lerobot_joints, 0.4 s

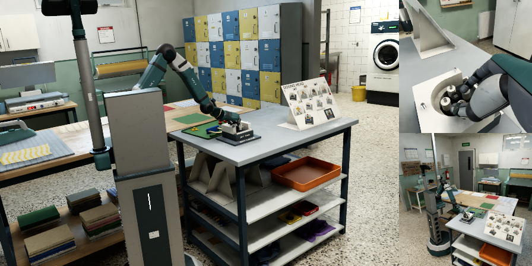R joints 81 31 122 -28 59, 188 -580 103, 58 -40 -71, -56 -83 0, 13, tips 15 27 125, 15 66 126, 7 44 72. Torso joints 641. Base. Camera -1511 136 624, 92 -27 -29, -31 -95 -8
{"j1.pos": 81.1, "j2.pos": 30.7, "j3.pos": 121.8, "j4.pos": -28.0, "j5.pos": 58.8, "grip.pos": 13, "thumb_x.pos": 15.2, "thumb_y.pos": 26.9, "thumb_z.pos": 124.6, "index_x.pos": 15.4, "index_y.pos": 66.0, "index_z.pos": 125.8, "middle_x.pos": 6.7, "middle_y.pos": 43.6, "middle_z.pos": 71.9, "t1.pos": 641.3, "forward.pos": 0.0, "left.pos": 0.0, "turn_left.pos": 0.0}

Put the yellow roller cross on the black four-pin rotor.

{"j1.pos": 76.5, "j2.pos": 26.9, "j3.pos": 121.3, "j4.pos": -23.2, "j5.pos": 58.2, "grip.pos": 12, "thumb_x.pos": 15.2, "thumb_y.pos": 28.0, "thumb_z.pos": 124.6, "index_x.pos": 15.4, "index_y.pos": 65.8, "index_z.pos": 125.8, "middle_x.pos": 6.7, "middle_y.pos": 43.8, "middle_z.pos": 73.3, "t1.pos": 641.2, "forward.pos": 0.0, "left.pos": 0.0, "turn_left.pos": 0.0}
